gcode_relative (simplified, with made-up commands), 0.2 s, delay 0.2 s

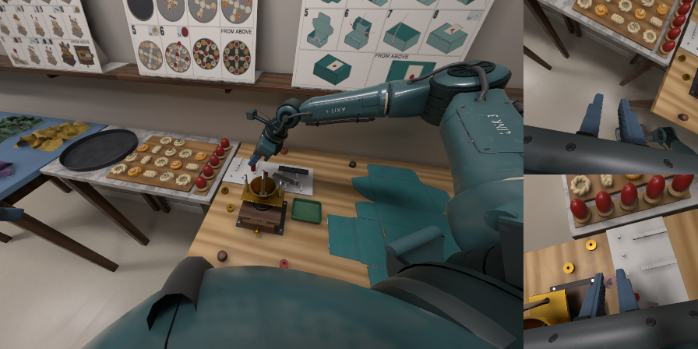R 537 -150 141, 28 42 -86, 84 -54 0, 17. L 394 326 279, 47 -15 -87, -30 -95 1, 23. Base. Head -20 46. Camera 105 -27 531, 66 -24 -72, -34 -94 0

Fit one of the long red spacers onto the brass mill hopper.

T1 G91 G1 X-27.1 Y6.5 Z35.7 A0.2 B0.1 C0.4 S0.3
